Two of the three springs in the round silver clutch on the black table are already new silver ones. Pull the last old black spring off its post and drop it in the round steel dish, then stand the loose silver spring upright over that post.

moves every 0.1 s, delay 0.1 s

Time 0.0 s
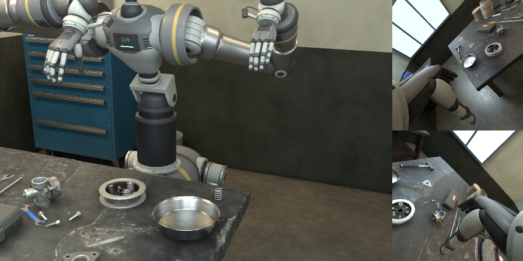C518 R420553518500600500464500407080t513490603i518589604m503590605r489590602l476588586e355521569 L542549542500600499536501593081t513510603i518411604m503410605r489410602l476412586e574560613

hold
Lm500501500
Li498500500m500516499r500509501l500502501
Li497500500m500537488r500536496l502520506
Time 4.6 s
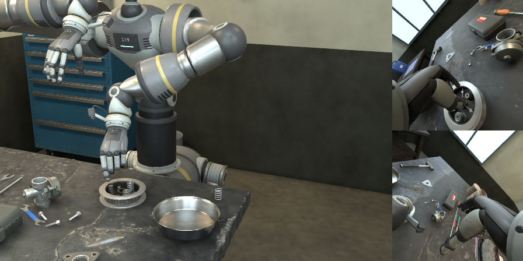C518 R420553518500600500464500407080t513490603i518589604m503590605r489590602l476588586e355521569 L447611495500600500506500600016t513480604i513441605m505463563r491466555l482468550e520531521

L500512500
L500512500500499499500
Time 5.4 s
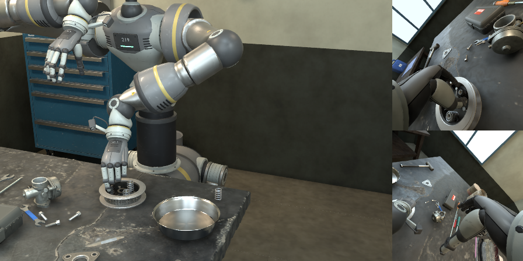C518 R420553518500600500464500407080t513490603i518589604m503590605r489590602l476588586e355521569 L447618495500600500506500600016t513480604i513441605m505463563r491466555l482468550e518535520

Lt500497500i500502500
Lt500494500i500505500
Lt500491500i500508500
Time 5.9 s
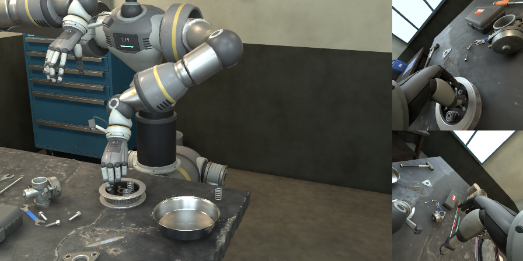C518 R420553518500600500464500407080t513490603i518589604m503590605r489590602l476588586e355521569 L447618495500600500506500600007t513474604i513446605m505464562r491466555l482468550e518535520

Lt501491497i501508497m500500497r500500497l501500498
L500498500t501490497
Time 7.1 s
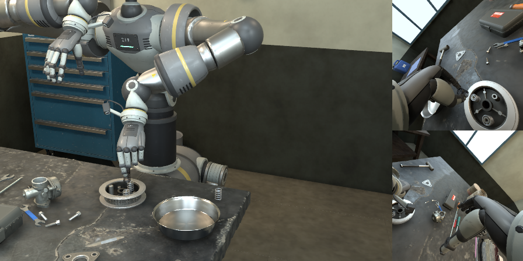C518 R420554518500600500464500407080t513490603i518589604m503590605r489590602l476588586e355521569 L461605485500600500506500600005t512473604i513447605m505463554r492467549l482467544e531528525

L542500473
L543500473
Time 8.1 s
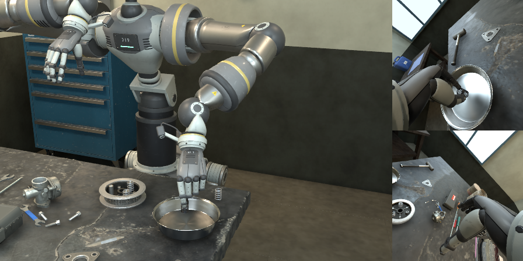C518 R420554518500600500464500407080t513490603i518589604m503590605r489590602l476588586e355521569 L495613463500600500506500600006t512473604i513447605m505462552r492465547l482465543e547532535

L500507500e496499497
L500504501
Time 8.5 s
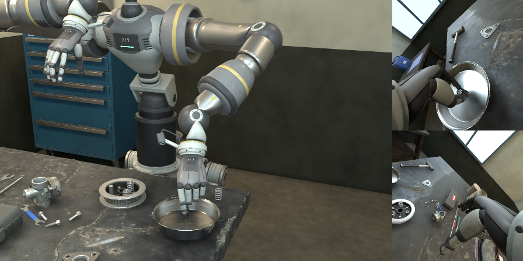C518 R420553518500600500464500407080t513490603i518589604m503590605r489590602l476588586e355521569 L495616463500600500506500600006t512473604i513447605m505462552r492465547l482465543e545531533

hold
hold
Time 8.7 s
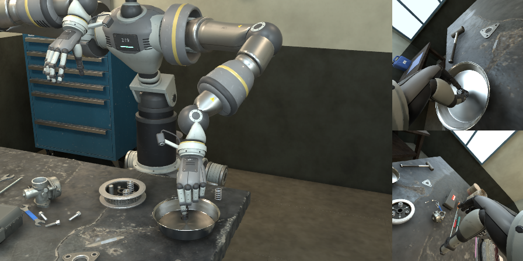C518 R420553518500600500464500407080t513490603i518589604m503590605r489590602l476588586e355521569 L495616463500600500506500600006t512473604i513447605m505462552r492465547l482465543e545531533

hold
L500501500t501496499i501504499r500499500
L500501500t500501500i500501500r500500499
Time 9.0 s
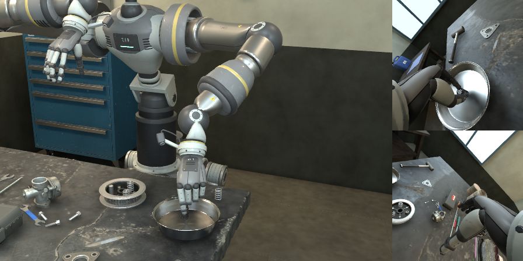C518 R420553518500600500464500407080t513490603i518589604m503590605r489590602l476588586e355521569 L495616463500600500506500600006t512473604i513447605m505462552r492465547l482465543e545531533

Li500499500r500501500
L500499500r500501500
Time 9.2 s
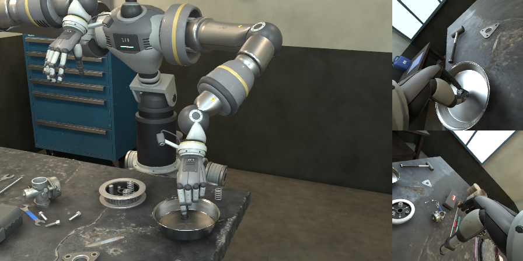C518 R420553518500600500464500407080t513490603i518589604m503590605r489590602l476588586e355521569 L495616463500600500506500600007t513474604i513446605m505462552r492465547l482465543e545531533

L500498500t500501500i500499500
L500497500i500499500
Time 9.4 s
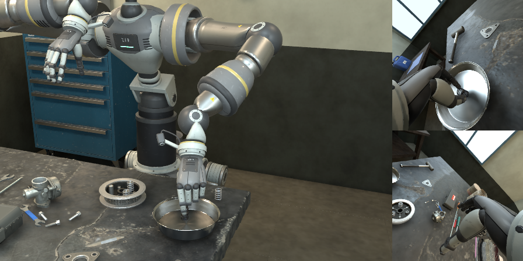C518 R420553518500600500464500407080t513490603i518589604m503590605r489590602l476588586e355521569 L495616463500600500506500600008t512474604i513445605m505462552r492465547l482465543e545531533

L500495500t500505500i500495500
L501492500t500506500i500495500m500501504r500500503l500500502
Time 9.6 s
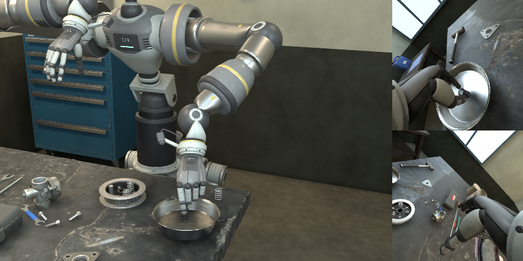C518 R420553518500600500464500407080t513490603i518589604m503590605r489590602l476588586e355521569 L495615463500600500506500600009t512475604i513445605m505462552r492465547l482465543e545531534

L502486502m500502506r500501503l500502504
L504482506t500503500m500501506r500501506l501503504
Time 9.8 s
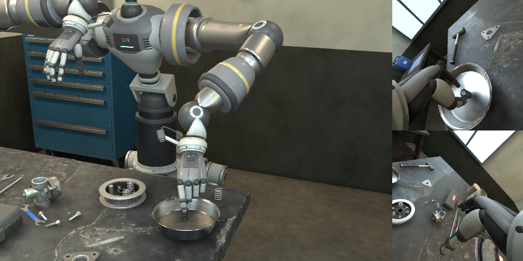C518 R420553518500600500464500407080t513490603i518589604m503590605r489590602l476588586e355521569 L495613463500600500506500600015t512479604i513441605m505463555r492466549l482465544e545530534

L510485515m500500505l501501504
L516491525m500499504l501500503
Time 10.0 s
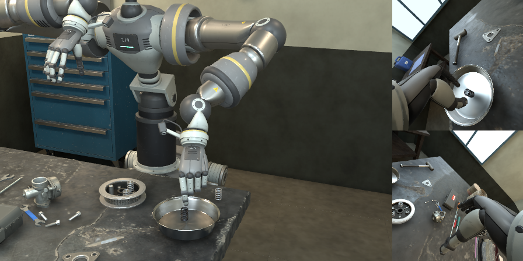C518 R420553518500600500464500407080t513490603i518589604m503590605r489590602l476588586e355521569 L496609465500600500506500600016t512481604i513440605m505464559r492467552l482467547e548529536

L522496533r500500502
L525499538l500500501
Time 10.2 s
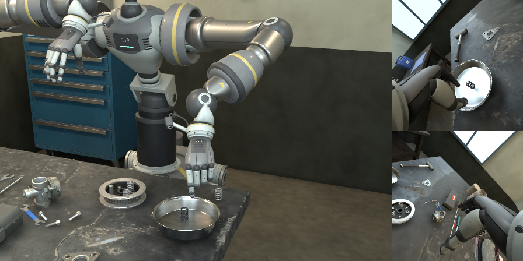C518 R420553518500600500464500407080t513490603i518589604m503590605r489590602l476588586e355521569 L500607471500600500506500600017t512481604i513440605m506463561r492467554l482467549e553529541

L526499538r500500501
L524500536m500500501
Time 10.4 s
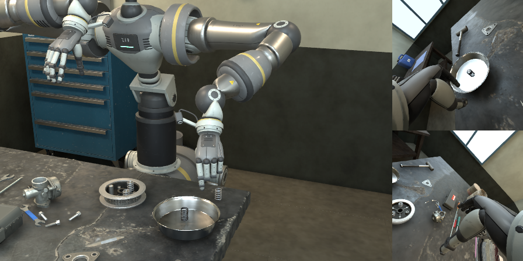C518 R420553518500600500464500407080t513490603i518589604m503590605r489590602l476588586e355521569 L505607477500600500506500600017t512481604i513440605m506463562r492467555l482467549e561531549

L520502531
L516505525
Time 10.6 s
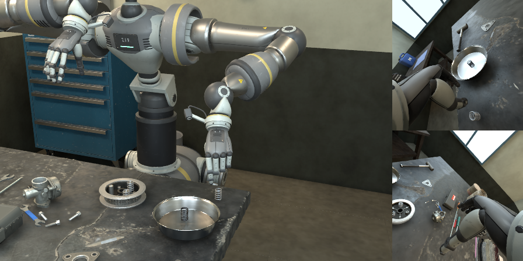C518 R420553518500600500464500407080t513490603i518589604m503590605r489590602l476588586e355521569 L511607487500600500505500600017t512481604i513440605m506463562r492467555l482467550e567536559

L511509516
L506512509
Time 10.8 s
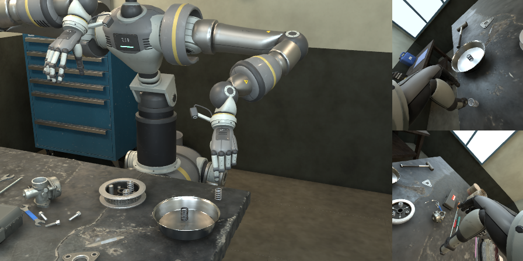C518 R420553518500600500464500407080t513490603i518589604m503590605r489590602l476588586e355521569 L515609492500600500505500600017t512481604i513440605m506463562r492467555l482467550e571540566

L502509504500501500500
L501506501
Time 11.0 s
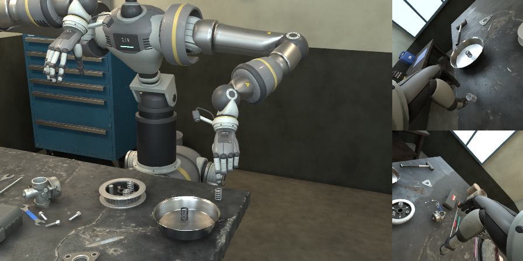C518 R420553518500600500464500407080t513490603i518589604m503590605r489590602l476588586e355521569 L516611493500600500506500600017t512481604i513440605m506463562r492467555l482467550e572541568

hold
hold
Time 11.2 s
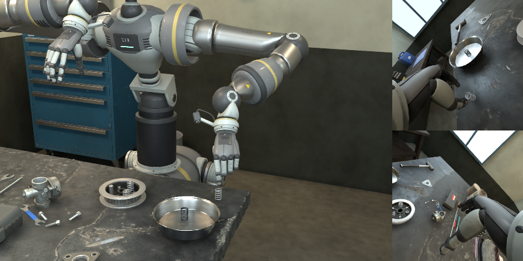C518 R420553518500600500464500407080t513490603i518589604m503590605r489590602l476588586e355521569 L516612494500600500506500600017t512481604i513440605m506463562r492467555l482467550e572541568

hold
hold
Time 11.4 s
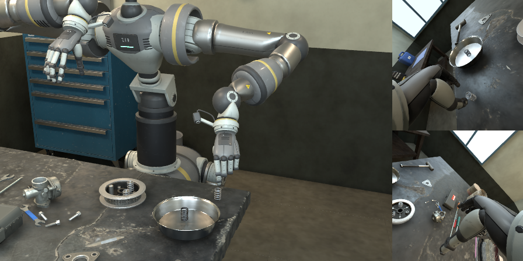C518 R420553518500600500464500407080t513490603i518589604m503590605r489590602l476588586e355521569 L516612493500600500506500600017t512481604i513440605m506463562r492467555l482467550e572541568

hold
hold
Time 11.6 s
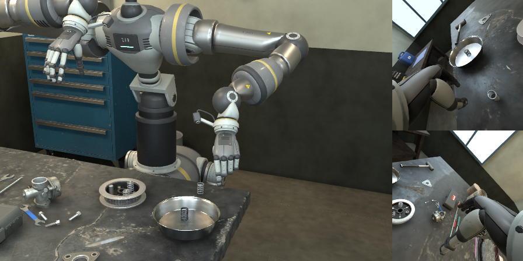C518 R420553518500600500464500407080t513490603i518589604m503590605r489590602l476588586e355521569 L516612493500600500506500600017t512481604i513440605m506463562r492467555l482467550e572541568

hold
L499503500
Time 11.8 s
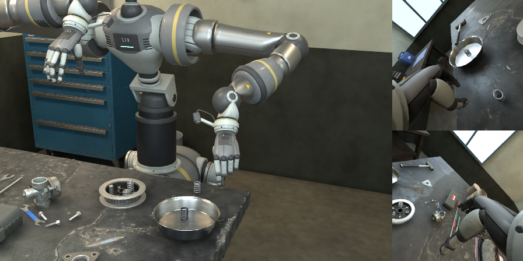C518 R420553518500600500464500407080t513490603i518589604m503590605r489590602l476588586e355521569 L516612493500600500506500600017t512481604i513440605m506463562r492467555l482467550e572541568

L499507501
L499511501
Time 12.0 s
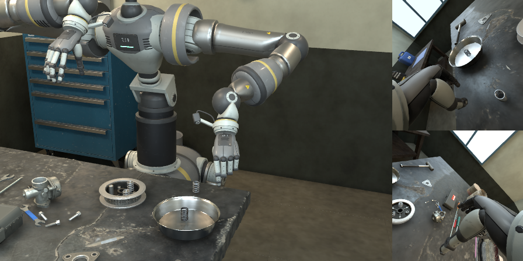C518 R420553518500600500464500407080t513490603i518589604m503590605r489590602l476588586e355521569 L516613494500600500506500600017t512481604i513440605m506463562r492467555l482467550e572541568

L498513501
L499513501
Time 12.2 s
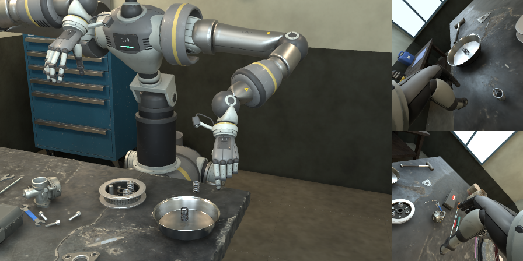C518 R420553518500600500464500407080t513490603i518589604m503590605r489590602l476588586e355521569 L515616494500600500506500600017t512481604i513440605m506463562r492467555l482467550e571541567

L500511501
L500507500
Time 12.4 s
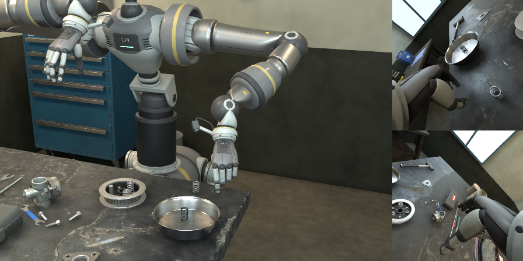C518 R420553518500600500464500407080t513490603i518589604m503590605r489590602l476588586e355521569 L515618494500600500506500600017t512481604i513440605m506463562r492467555l482467550e570540565

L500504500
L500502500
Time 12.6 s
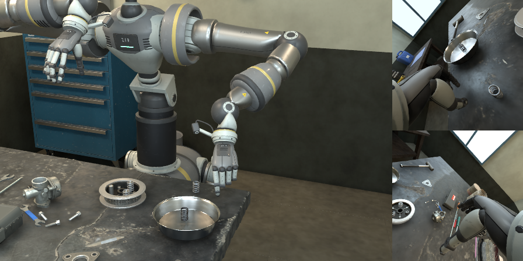C518 R420553518500600500464500407080t513490603i518589604m503590605r489590602l476588586e355521569 L515620494500600500506500600017t512481604i513440605m506463562r492467555l482467550e570540564

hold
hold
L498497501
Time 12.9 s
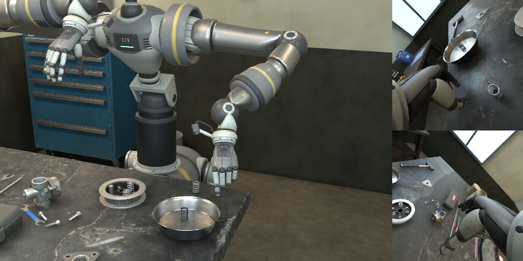C518 R420553518500600500464500407080t513490603i518589604m503590605r489590602l476588586e355521569 L515620494500600500506500600017t512481604i513440605m506463562r492467555l482467550e570539564

L495492503
L491486507
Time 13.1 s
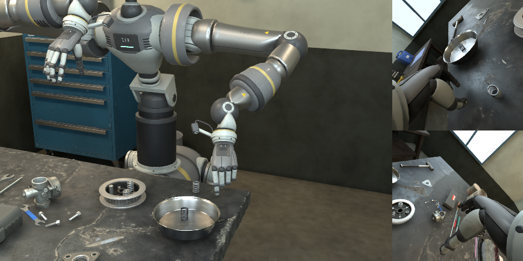C518 R420553518500600500464500407080t513490603i518589604m503590605r489590602l476588586e355521569 L515619494500600500506500600017t512481604i513440605m506463562r492467555l482467550e570540564

L486482510
L480485514
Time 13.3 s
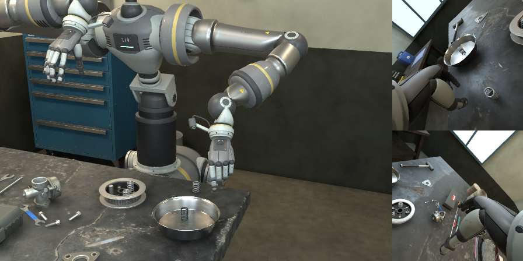C518 R420553518500600500464500407080t513490603i518589604m503590605r489590602l476588586e355521569 L512616496500600500506500600017t512481604i513440605m506463562r492467555l482467550e570540565

L476491516
L479496514
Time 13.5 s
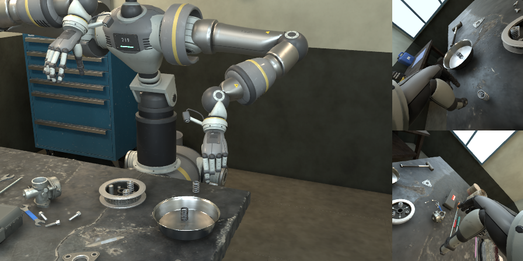C518 R420553518500600500464500407080t513490603i518589604m503590605r489590602l476588586e355521569 L507613500500600500506500600017t512481604i513440605m506463562r492467555l482467550e571540565

L485499510
L491500506
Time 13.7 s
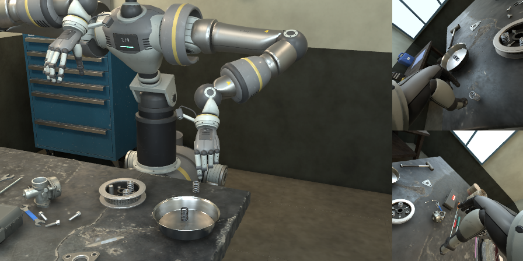C518 R420553518500600500464500407080t513490603i518589604m503590605r489590602l476588586e355521569 L503612502500600500506500600017t512481604i513440605m506463562r492467555l482467550e570539563

L495500504
L497500502
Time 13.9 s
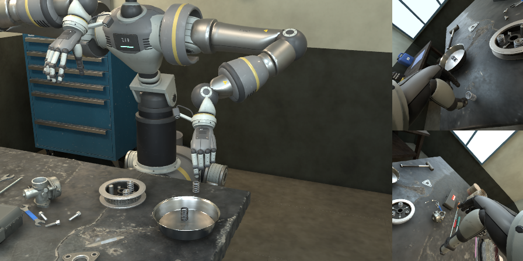C518 R420553518500600500464500407080t513490603i518589604m503590605r489590602l476588586e355521569 L502612504500600500506500600017t512481604i513440605m506463562r492467555l482467550e569538561

hold
hold
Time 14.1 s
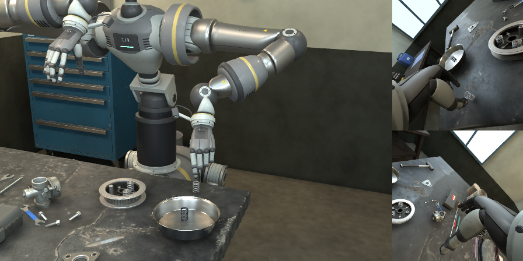C518 R420553518500600500464500407080t513490603i518589604m503590605r489590602l476588586e355521569 L501612504500600500506500600017t512481604i513440605m506463562r492467555l482467550e568538561

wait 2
L500503499500499500500
L500507499
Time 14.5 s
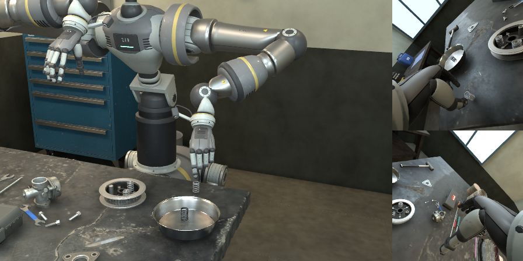C518 R420553518500600500464500407080t513490603i518589604m503590605r489590602l476588586e355521569 L501612504500600500506500600017t512481604i513440605m506463562r492467555l482467550e568538561

L500511500
L500514500
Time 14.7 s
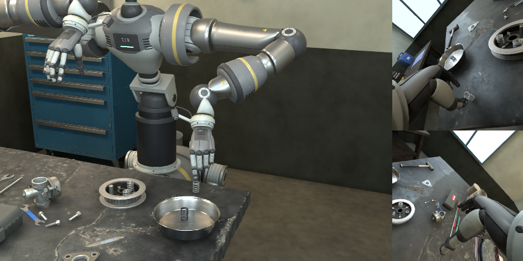C518 R420553518500600500464500407080t513490603i518589604m503590605r489590602l476588586e355521569 L501614504500600500506500600017t512481604i513440605m506463562r492467555l482467550e568537559

L500513500e496502494
L500511500
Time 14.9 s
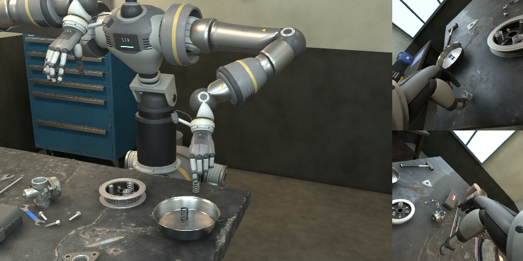C518 R420553518500600500464500407080t513490603i518589604m503590605r489590602l476588586e355521569 L501617504500600500505500600017t512481604i513440605m506463562r492467555l482467550e567537558

L501508501
L500504500
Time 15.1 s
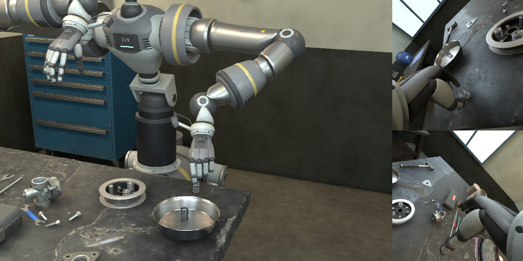C518 R420553518500600500464500407080t513490603i518589604m503590605r489590602l476588586e355521569 L501619504500600500505500600017t512481604i513440605m506463562r492467555l482467550e566537557

hold
hold
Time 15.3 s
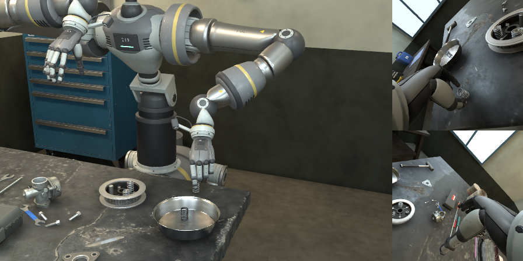C518 R420553518500600500464500407080t513490603i518589604m503590605r489590602l476588586e355521569 L501620504500600500506500600017t512481604i513440605m506463562r492467555l482467550e566537556

hold
Lt501497500i500503500
Lt500493500i500506500
Lt500490500i500509500
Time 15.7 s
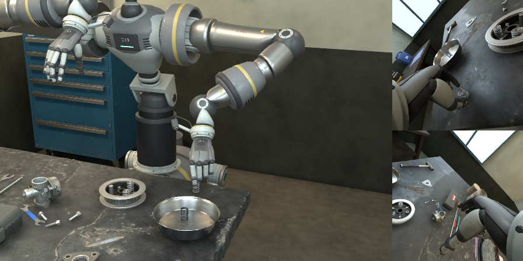C518 R420553518500600500464500407080t513490603i518589604m503590605r489590602l476588586e355521569 L501620504500600500506500600017t512481604i513440605m506463562r492467555l482467550e566537556

Lt500495500
Lt501496499i501505499m500500499
